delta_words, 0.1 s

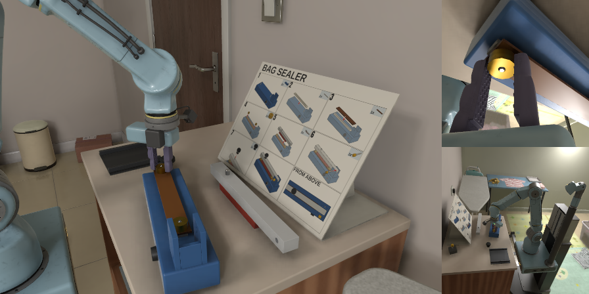R -124 322 641, -1 100 0, 94 1 -34, 23. Base. Camera 398, -1 40 92, 100 2 0

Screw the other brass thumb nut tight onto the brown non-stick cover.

R away 1 tipaway 0 open 15 B500500500
